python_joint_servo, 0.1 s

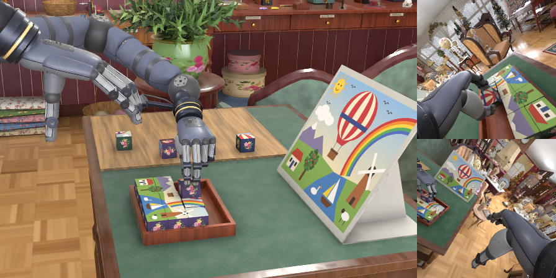R joints 76 60 -39 135 74 -92 47, 444 -195 313, 20 6 -98, 93 32 21, 96, tips 15 -12 123, 21 106 124, 4 106 125, -13 107 122, -28 104 102. L joints 83 57 -101 95 140 -35 -68, 539 158 73, 7 -34 -94, -30 89 -34, 36, tips 15 -20 124, 24 -71 125, 7 -71 125, -10 -42 56, -22 -41 51. Torso joints 598. Camera 670 -951 578, -8 93 -35, 100 9 2
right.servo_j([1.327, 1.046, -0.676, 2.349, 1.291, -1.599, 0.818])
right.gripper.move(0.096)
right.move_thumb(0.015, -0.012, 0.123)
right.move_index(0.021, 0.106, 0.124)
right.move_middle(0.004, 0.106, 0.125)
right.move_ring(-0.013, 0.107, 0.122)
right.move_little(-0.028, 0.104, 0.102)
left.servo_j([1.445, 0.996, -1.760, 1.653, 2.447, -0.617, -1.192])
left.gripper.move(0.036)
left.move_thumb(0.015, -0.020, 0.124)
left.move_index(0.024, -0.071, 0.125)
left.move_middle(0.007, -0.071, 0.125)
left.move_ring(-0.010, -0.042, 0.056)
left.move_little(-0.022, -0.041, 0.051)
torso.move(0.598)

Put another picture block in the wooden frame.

left.servo_j([1.407, 0.987, -1.751, 1.644, 2.445, -0.600, -1.216])
left.gripper.move(0.021)
left.move_thumb(0.016, -0.029, 0.122)
left.move_index(0.023, -0.067, 0.124)
left.move_middle(0.006, -0.067, 0.124)
left.move_ring(-0.011, -0.042, 0.056)
left.move_little(-0.021, -0.040, 0.052)
